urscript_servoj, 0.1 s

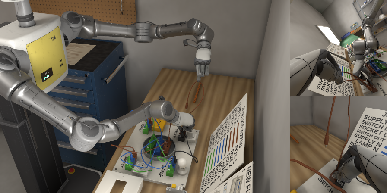R joints 56 12 -69 72 35 -44 64, 688 168 57, -11 35 -93, 93 37 3, 3, tips 16 36 135, 17 62 136, 7 47 76, -11 44 67. L joints 54 51 -29 78 111 -73 -52, 727 241 286, 8 -33 -94, -20 92 -34, 0, tips 19 -46 123, 19 -58 124, 7 -48 68, -12 -47 60. Torso joints 801. Base. Camera 912 -895 966, -30 77 -56, 94 35 -3
servoj([0.9826, 0.2032, -1.2114, 1.2608, 0.6134, -0.7610, 1.1114]) # right
rq_move(249) # right
set_thumb([0.016, 0.036, 0.135]) # right
set_index([0.017, 0.062, 0.136]) # right
set_middle([0.007, 0.047, 0.076]) # right
set_ring([-0.011, 0.044, 0.067]) # right
servoj([0.9473, 0.8969, -0.4985, 1.3666, 1.9305, -1.2756, -0.9026]) # left
rq_move(255) # left
set_thumb([0.019, -0.046, 0.123]) # left
set_index([0.019, -0.058, 0.124]) # left
set_middle([0.007, -0.048, 0.068]) # left
set_ring([-0.012, -0.047, 0.060]) # left
set_torso([0.801])
set_base([0.000, 0.000, 0.0000])

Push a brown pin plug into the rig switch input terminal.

servoj([0.9994, 0.2424, -1.1990, 1.3105, 0.6508, -0.7849, 1.0941]) # right
rq_move(222) # right
set_thumb([0.015, 0.030, 0.134]) # right
set_index([0.016, 0.072, 0.135]) # right
set_middle([0.007, 0.047, 0.080]) # right
set_ring([-0.011, 0.043, 0.071]) # right
servoj([0.9471, 0.8953, -0.4998, 1.3688, 1.9285, -1.2732, -0.9002]) # left
set_thumb([0.021, -0.063, 0.115]) # left
set_index([0.023, -0.042, 0.115]) # left
set_ring([-0.011, -0.046, 0.060]) # left
set_base([0.000, 0.000, 0.0001])
